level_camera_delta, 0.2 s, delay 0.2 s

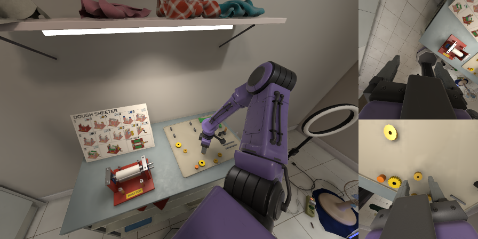R 165 655 453, 0 100 0, 39 0 92, 52. L -559 243 83, 0 100 0, 74 0 67, 94. Base. Head -42 42. Camera 718, 0 67 74, 100 0 0

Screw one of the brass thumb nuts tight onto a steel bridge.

R500505500500499500500 L500500500 B500500500 E500500
